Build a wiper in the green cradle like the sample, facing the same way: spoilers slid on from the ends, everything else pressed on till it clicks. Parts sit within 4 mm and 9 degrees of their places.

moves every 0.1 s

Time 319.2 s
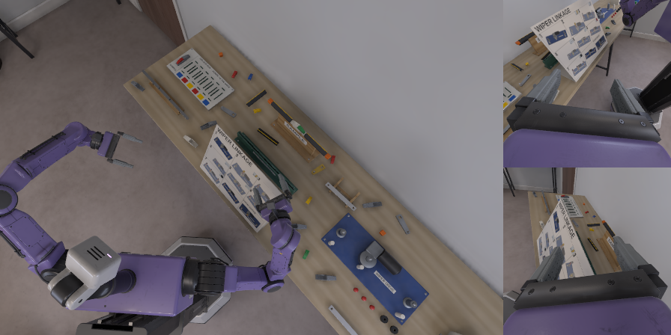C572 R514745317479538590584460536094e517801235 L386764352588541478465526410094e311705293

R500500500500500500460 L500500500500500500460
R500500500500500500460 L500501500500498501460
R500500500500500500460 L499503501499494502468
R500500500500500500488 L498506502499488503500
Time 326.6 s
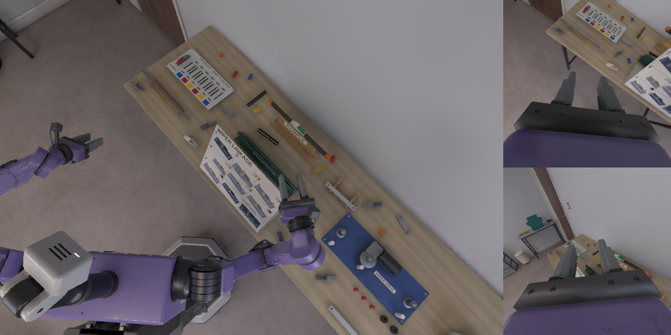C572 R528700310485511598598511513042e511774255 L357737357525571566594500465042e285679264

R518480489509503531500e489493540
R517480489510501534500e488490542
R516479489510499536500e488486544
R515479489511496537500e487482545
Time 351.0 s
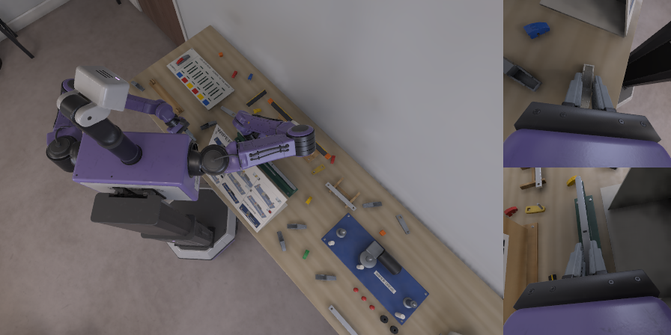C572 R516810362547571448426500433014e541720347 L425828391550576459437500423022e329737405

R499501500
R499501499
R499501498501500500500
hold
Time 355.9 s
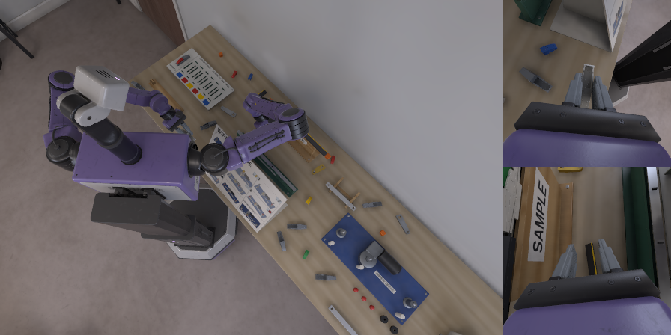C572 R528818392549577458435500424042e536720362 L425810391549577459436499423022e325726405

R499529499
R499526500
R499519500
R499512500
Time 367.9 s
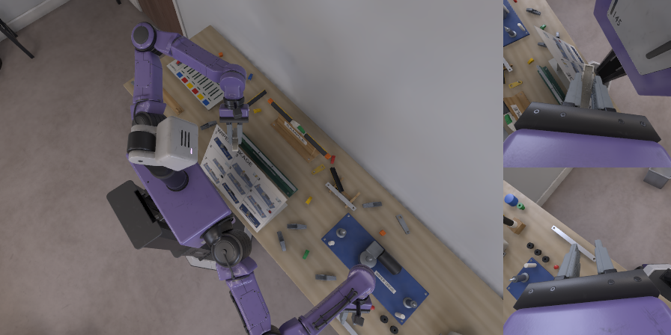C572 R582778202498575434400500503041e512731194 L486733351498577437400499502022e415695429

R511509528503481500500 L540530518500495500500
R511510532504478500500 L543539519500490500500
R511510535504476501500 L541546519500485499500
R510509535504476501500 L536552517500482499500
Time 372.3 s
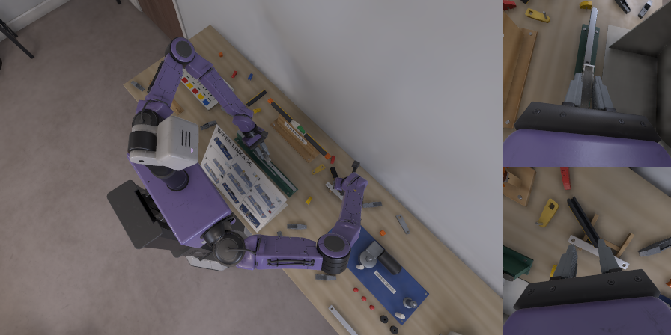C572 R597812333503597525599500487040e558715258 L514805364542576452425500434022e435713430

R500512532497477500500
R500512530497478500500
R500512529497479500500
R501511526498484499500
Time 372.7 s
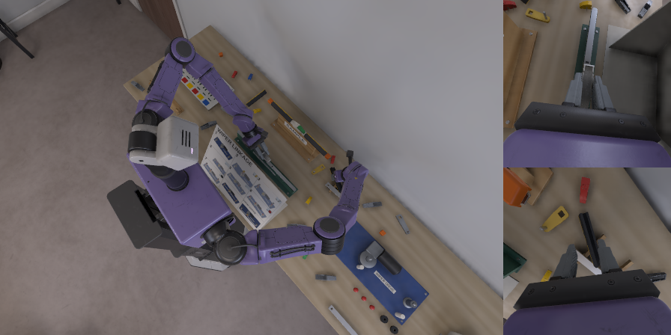C572 R597816343497598521599500513040e557721271 L514805364542576451425500434022e435713430

R501510523499489499500
R500506516
R500503508
hold
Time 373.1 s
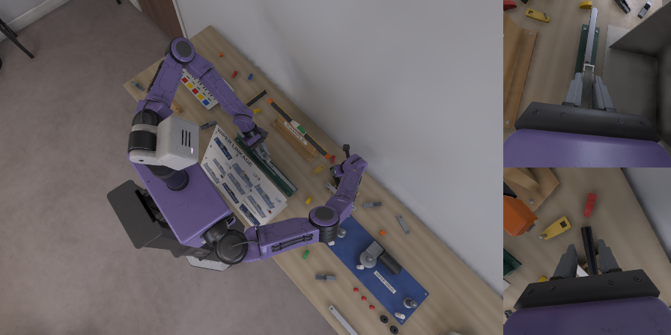C572 R597818349495598519597500523040e555726278 L514805364542576451425500434022e435713430

R501500500500500500500
hold
hold
hold
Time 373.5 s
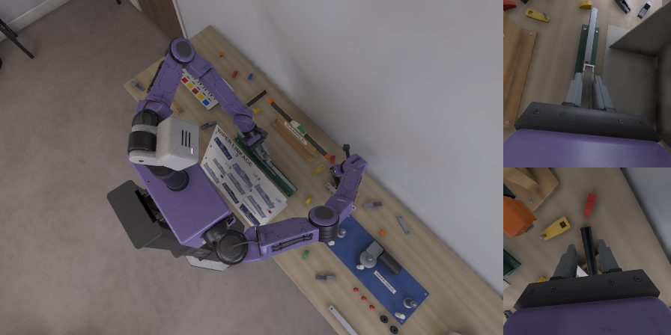C572 R597818349495598519597500523040e555726279 L514805364542576451425500434022e435713430

L505505495
L509510491500499500500
L510512490
L508511493
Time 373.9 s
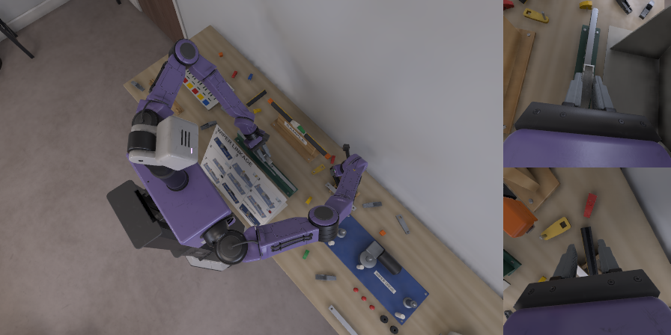C572 R597818349495598519597500523040e555726279 L516807362543576452425500434022e439714429

L504511496
L501511499
L500508500
L500504500
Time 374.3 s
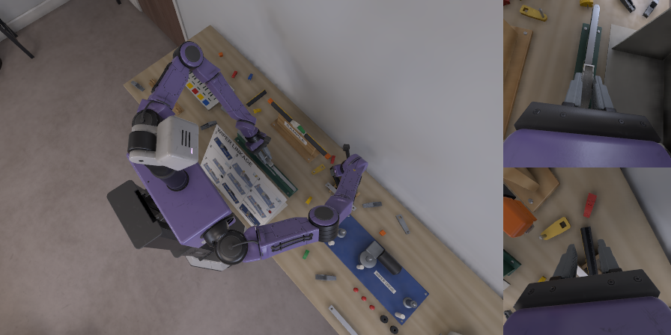C572 R597818350495598519597500523040e555726279 L517811361543576452425500434022e442715428

hold
hold
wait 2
L500501500
L500503500499500501500
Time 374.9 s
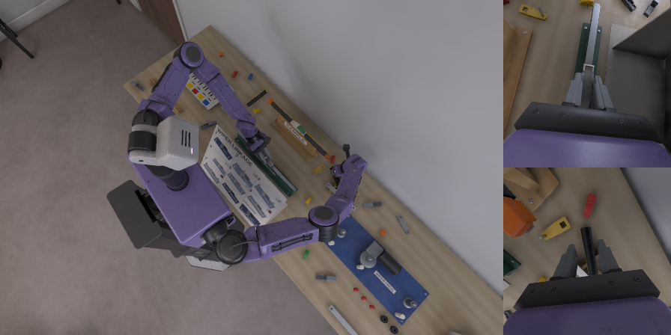C572 R597818349495598519597500523040e555726279 L517811361543576452425500434022e442715427

L500505500
L500506500
L500506500
L500507499
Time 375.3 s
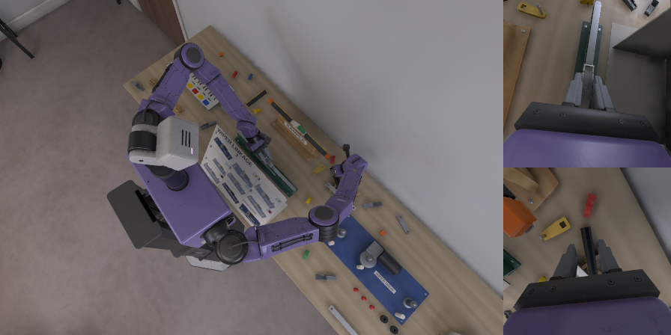C572 R597818349495598519597500523040e555726279 L517812361542576451425499434022e442717428

L499509500
L499512500
L499514500
L499516500
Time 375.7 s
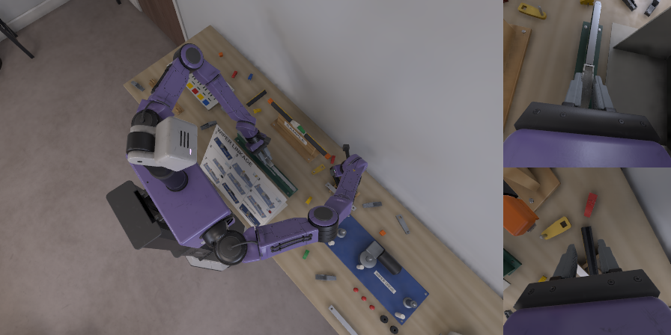C572 R597818349495598520597500523040e555726279 L517813361543576451425500434022e442718428

L501501500500500501500
L500501500
hold
hold
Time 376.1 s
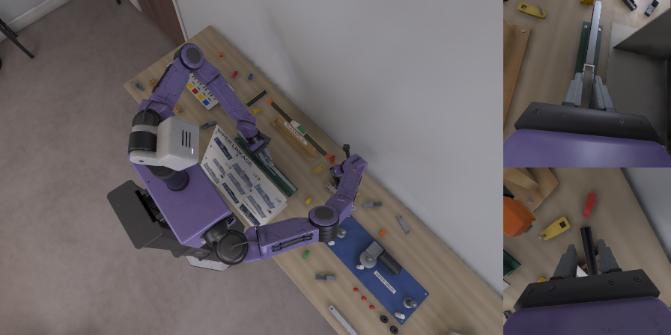C572 R597819349495598519597500523040e555726279 L517813361543576451425499434022e442718428

hold
hold
L499500500501500501514
hold
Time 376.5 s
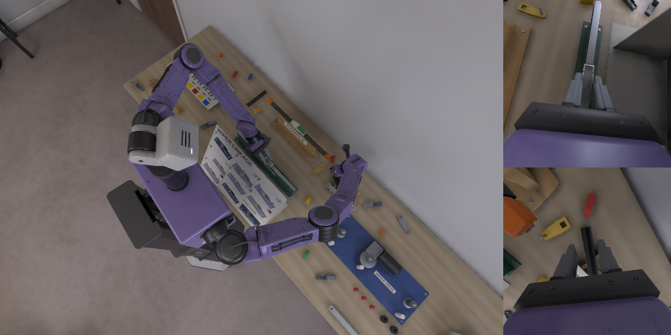C572 R597818349495598519597500523040e555726279 L517813361543576451425499434027e442718428

hold
hold
hold
L500500500
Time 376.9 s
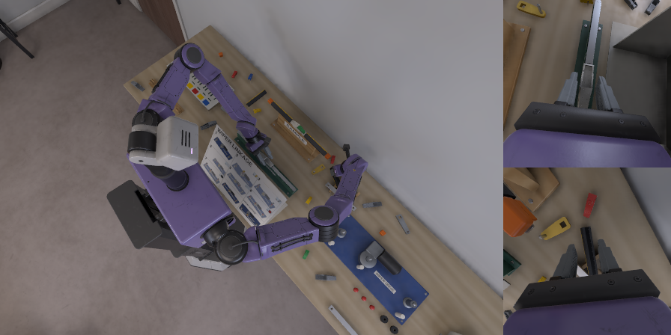C572 R597818349495598519597500523040e555726279 L517813361542577451425499434036e443717427

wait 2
R499506502
R499513504
R499518504
R499520503
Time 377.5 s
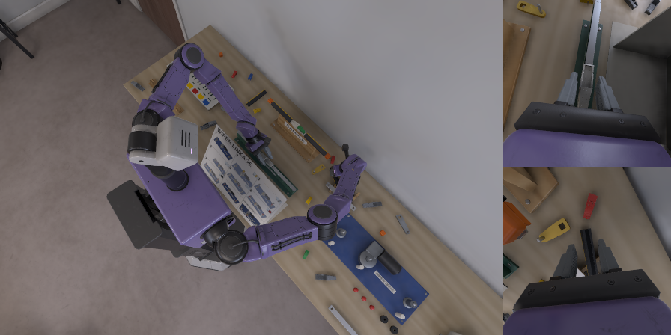C572 R597822350495598519597500523040e555728281 L517813361542577452425499434036e443717427

R500520501
R499519500
R500515500
R500511500
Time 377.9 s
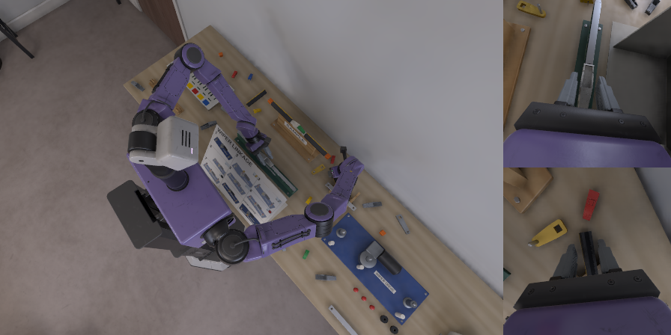C572 R597828351495598519597500523040e553733283 L517813361542577452425499434036e443717427

R500507500
hold
hold
hold
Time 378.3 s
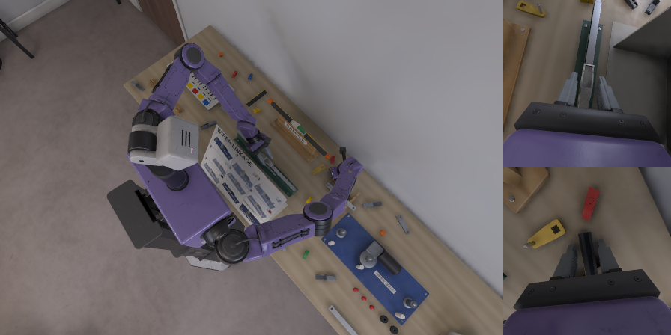C572 R597830351495598519597500523040e553735284 L517813361542577451425499434036e443717427

R500500500500500500460
hold
hold
hold
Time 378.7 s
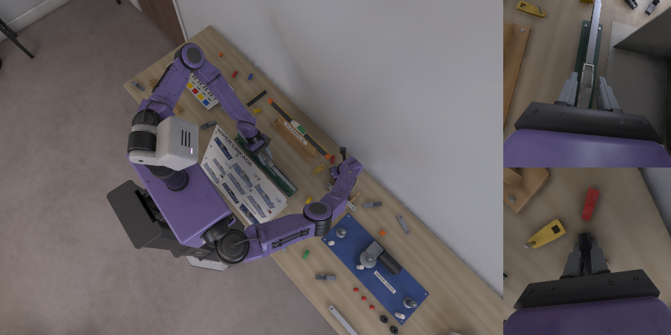C572 R597830351495598519597500523019e553735284 L517813361542577451425499434036e443717427

hold
R500500500
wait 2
R500493500
R500484500
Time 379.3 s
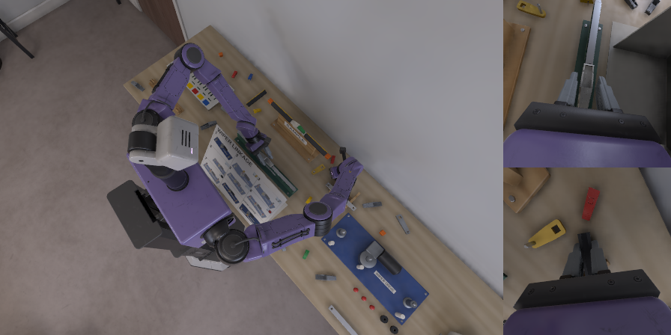C572 R597829351495598519597500523019e553734283 L517813361542577451425499434036e443717427

R500470500
R500461499
R500468499
R499482500
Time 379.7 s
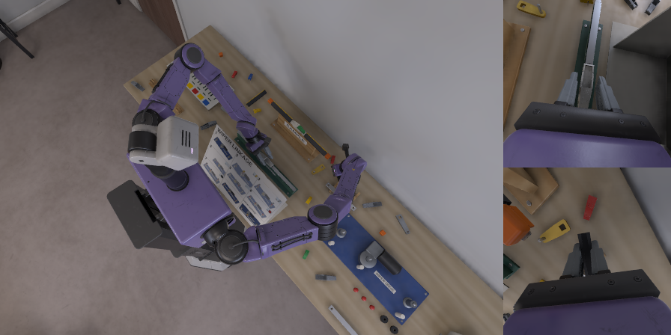C572 R597819351496598520597500523019e555726280 L517813361542577451425499434036e443717427

R499494500
hold
hold
hold
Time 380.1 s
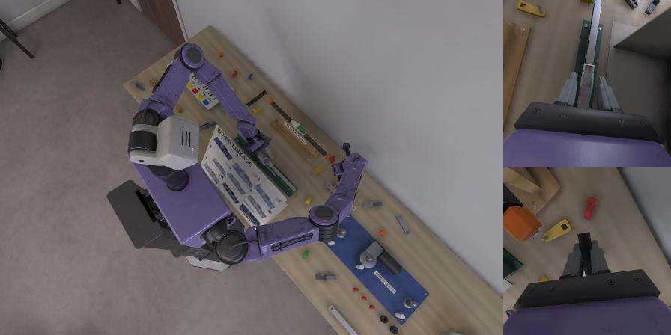C572 R597817351495598519597500523019e555725279 L517813361542577451425499434036e443717427

hold
R500500500
hold
hold
R500496498498497499500 L500489500500500500506
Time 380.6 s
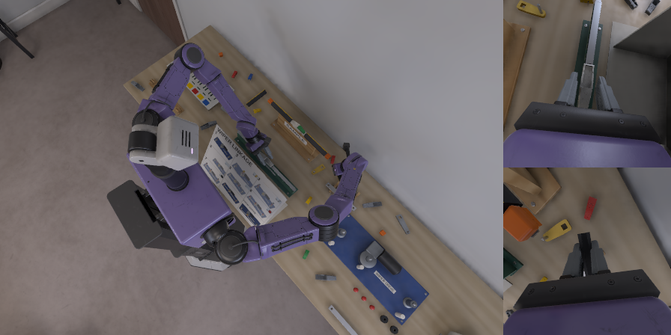C572 R597817351495598519597500523019e555726279 L517813361542577451425499434036e443717427

R500491495495493498500 L501475501
R501485491491488497500 L504457505
R501481488488484496500 L508444510
R502477486487482495500 L511437515498504500500
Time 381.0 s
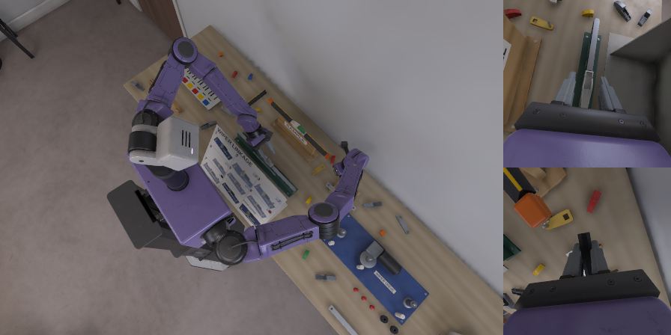C572 R597812348497600509593500537019e555722281 L519798363543577452425499433042e438712429

R502476486486481494500 L513434518497509499500
R502475487486481493500 L514434519495513499500
R503475488487480492500 L514433519494516498500
R504474488487480491500 L515433519493517498500
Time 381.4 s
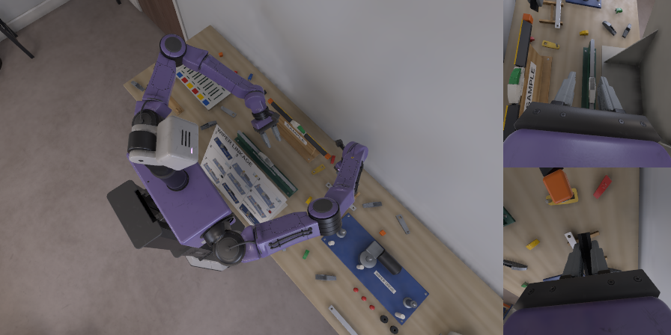C572 R598804343505600494582499557019e554714283 L523776370536574442417497445042e429711431

R504474489488481491500 L515433519492518498500
R504473490488481490500 L515433519492518499500
R504473492489481489500 L514434520492518500500
R505473493490481489500 L514434520493517500500
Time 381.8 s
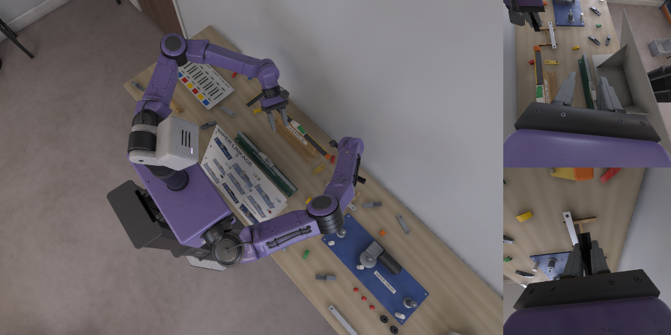C572 R599795340520597484567498574019e553706283 L528754377523568430407494463042e432709430

R504472495491481488500 L514434520493517500500
R504472496491481487500e491471501 L514434520493517500500
R504471498492481487500e489470501 L514435521493517501500
R504471500492481486500e489472500 L513437521494516501500
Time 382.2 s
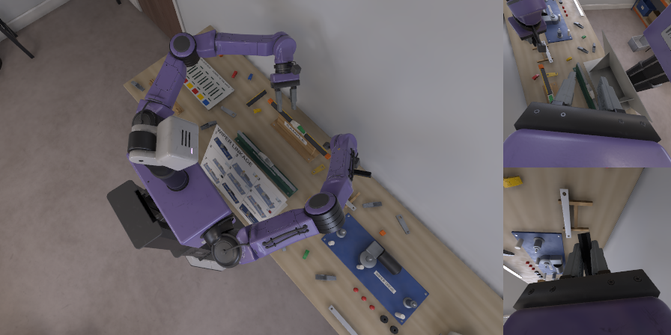C572 R601786339538591482548497588019e550696283 L533732384508562422402492483042e442703425

R504471501493482486500e489474498 L512442519494515501500
R504471503494482485500e489475497 L511451515496510501500
R503471505495482485500e488475496 L509463511
R501471507496481485500e488476496 L506478507
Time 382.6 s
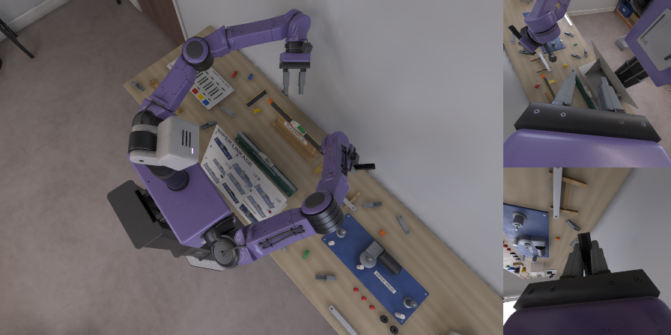C572 R602776340557581486528497596019e546687282 L536716389499558419401491494042e455698416

R500471510497481485500 L502490504
R499471512498481484500
R499472514499482484500
R497473515500482484500
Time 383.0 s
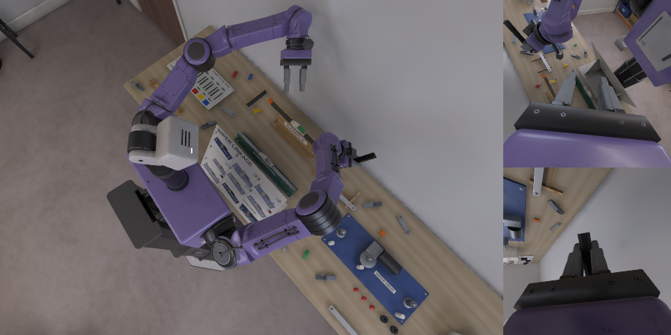C572 R602766344572569499506496600019e542680280 L537714390499558419401490494042e457697414

R496474516501482484500
R494474518502482484500
R493475519502482483500
R491476521503482483500
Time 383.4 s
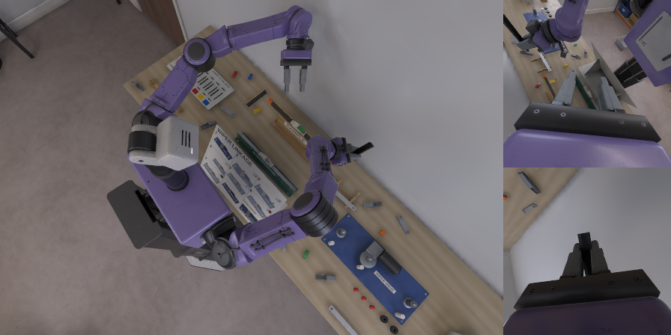C572 R600758350582554517484495599019e538674279 L537714390499558419401490494042e457697414

R490477522504482484500
R488478523506482484500
R487479523507482484500
R485480523508482484500
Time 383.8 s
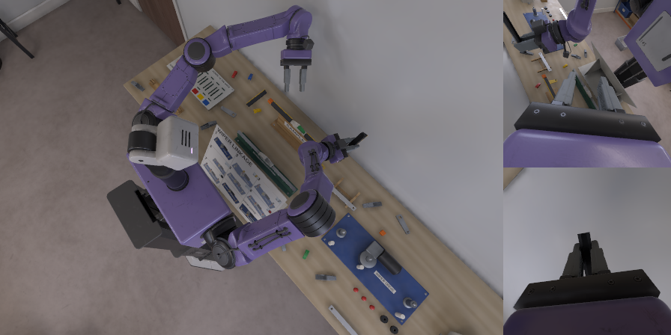C572 R596751358585537537462493592019e536672279 L537715390499558419401490494042e457697414

R483481524508482485500
R482483524509482485500
R481483524510483485500e505506501
R479485523511483486500e506508503
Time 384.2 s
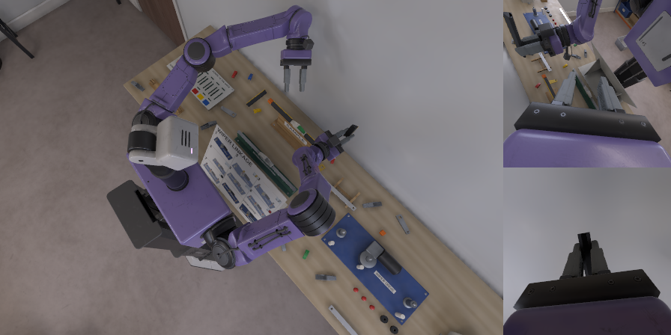C572 R590745366580517557444492582019e536672279 L537715390499558419401490494042e457697414

R478485523512483486500
R477485522512482487500
R475486522513482487500
R474487521514483488500
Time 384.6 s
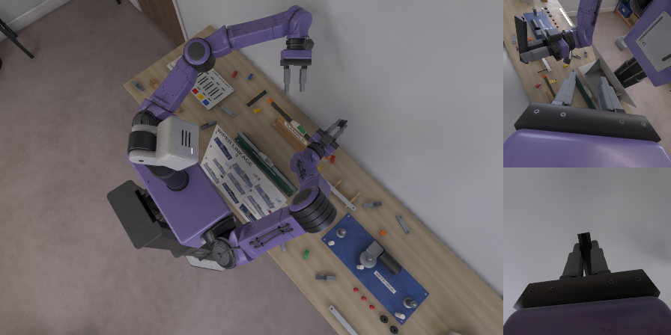C572 R582740373568496573427491568019e538675281 L537715390499558419401490494042e457697414

R474488520515483488500
R473489519515483489500
R472489519516483490500
R471489518516484491500
